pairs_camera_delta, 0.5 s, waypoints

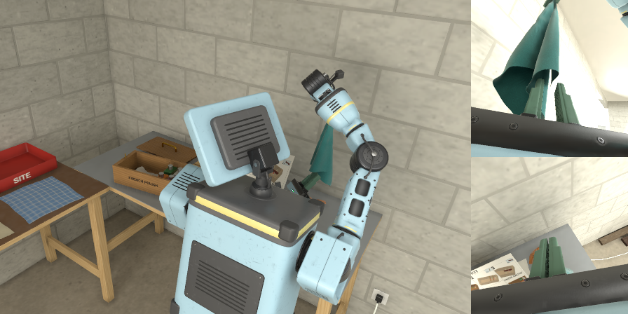R 380 -183 1411, 55 30 78, 68 38 -63, 2. L 321 76 1501, 69 -69 -23, 19 48 -86, 18. Base. Camera 1137, 6 -88 -48

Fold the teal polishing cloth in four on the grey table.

R: position x=+0 y=-1 z=+0 grip=+1 | L: position x=+13 y=-4 z=-9 rotation rx=+0.1 ry=+0.1 rz=-0.4 | base forward=+0 left=+0 turn_left=+0.0
